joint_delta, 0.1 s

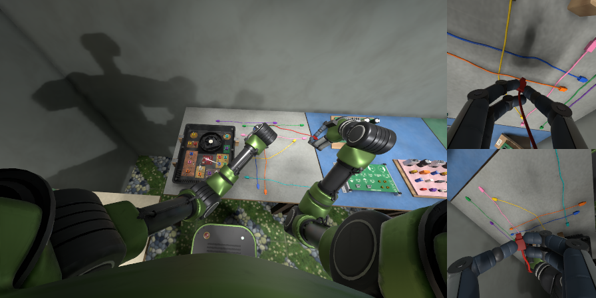R joints 27 11 137 17 -95 -164, 502 -345 260, 32 25 -91, -88 45 -18, 8, tips 0 -14 129, 12 11 130, -12 11 130. L joints -41 26 81 -28 -71 -117, 581 -178 77, 12 -27 -96, 96 27 4, 0, tips 0 10 147, 12 -11 144, -12 1 139. Torso joints 601. Base. Camera 102 3 792, 52 3 -85, 6 -100 0

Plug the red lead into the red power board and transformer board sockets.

R510393455507630502492t500503498i500497498m500496498 L483553521418460345500t500480490i500522488m500504497 B500500500
